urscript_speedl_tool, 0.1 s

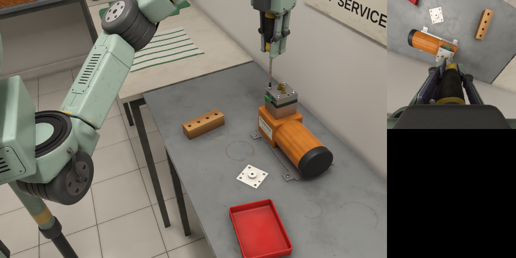R 139 389 734, 0 100 0, -65 0 76, 24. Base. Camera 665, -7 64 76, 99 11 0

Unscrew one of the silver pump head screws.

speedl(in_tool([0.002, -0.001, 0.007, 0.00, -0.01, -1.10]), a=5)
rq_move(255)
set_base([0.000, 0.000, 0.00])
